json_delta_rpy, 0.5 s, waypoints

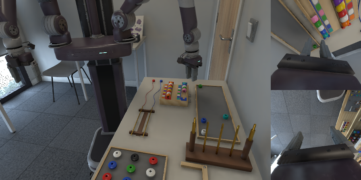R 316 -266 204, 0 0 -100, 0 100 0, 94. L 190 535 101, -5 9 -100, -87 -49 0, 30. Base. Camera 1039 290 519, -87 -6 -49, -3 100 -8

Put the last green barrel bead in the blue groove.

{"right": {"position": {"x": -0.5, "y": -0.3, "z": 0.1}, "rotation": {"roll": 0.1, "pitch": 0.0, "yaw": 0.0}}, "left": {"position": {"x": -45.3, "y": 52.8, "z": -32.6}, "rotation": {"roll": 22.2, "pitch": 11.7, "yaw": -20.5}}}
